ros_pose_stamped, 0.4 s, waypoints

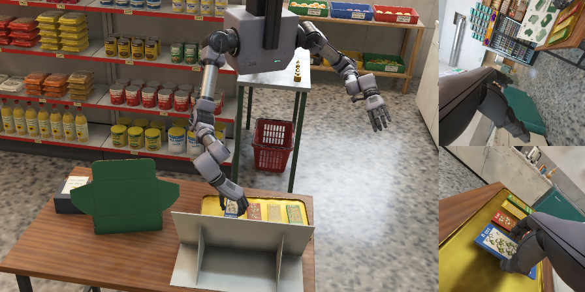R 564 -349 38, 0 0 -100, 46 89 0, 47, tips 15 15 124, 23 77 125, 5 78 125, -14 78 122, -33 73 109. L 480 345 224, 61 14 -78, -65 66 -38, 96, tips 15 12 123, 26 -105 124, 5 -106 125, -16 -106 122, -40 -102 103. Base. Camera 1805 -948 1137, -79 34 -52, 37 93 4
right_pose: {position: {x: 0.5637, y: -0.3485, z: 0.0382}, orientation: {x: -0.235, y: -0.972, z: 0.001, w: 0.001}}
right_gripper: {position: 0.0471}
right_thumb: {thumb_x: 0.0154, thumb_y: 0.0154, thumb_z: 0.1242}
right_index: {index_x: 0.0233, index_y: 0.0775, index_z: 0.1251}
right_middle: {middle_x: 0.0050, middle_y: 0.0776, middle_z: 0.1251}
right_ring: {ring_x: -0.0135, ring_y: 0.0777, ring_z: 0.1216}
right_little: {little_x: -0.0335, little_y: 0.0730, little_z: 0.1095}
left_pose: {position: {x: 0.4802, y: 0.3454, z: 0.2236}, orientation: {x: -0.405, y: 0.853, z: -0.072, w: 0.321}}
left_gripper: {position: 0.0960}
left_thumb: {thumb_x: 0.0150, thumb_y: 0.0120, thumb_z: 0.1231}
left_index: {index_x: 0.0259, index_y: -0.1054, index_z: 0.1244}
left_middle: {middle_x: 0.0050, middle_y: -0.1062, middle_z: 0.1253}
left_ring: {ring_x: -0.0161, ring_y: -0.1063, ring_z: 0.1217}
left_little: {little_x: -0.0397, little_y: -0.1020, little_z: 0.1032}
base: {forward: 0.0000, left: 0.0000, turn_left: 0.000}

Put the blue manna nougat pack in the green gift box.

right_pose: {position: {x: 0.5292, y: -0.3992, z: 0.0945}, orientation: {x: -0.371, y: -0.929, z: -0.004, w: -0.004}}
right_gripper: {position: 0.0322}
right_thumb: {thumb_x: 0.0162, thumb_y: 0.0324, thumb_z: 0.1213}
right_index: {index_x: 0.0223, index_y: 0.0689, index_z: 0.1240}
right_middle: {middle_x: 0.0050, middle_y: 0.0709, middle_z: 0.1239}
right_ring: {ring_x: -0.0135, ring_y: 0.0754, ring_z: 0.1211}
right_little: {little_x: -0.0329, little_y: 0.0719, little_z: 0.1095}
left_pose: {position: {x: 0.4802, y: 0.3451, z: 0.2234}, orientation: {x: -0.405, y: 0.853, z: -0.072, w: 0.321}}
base: {forward: 0.0001, left: 0.0000, turn_left: 0.000}
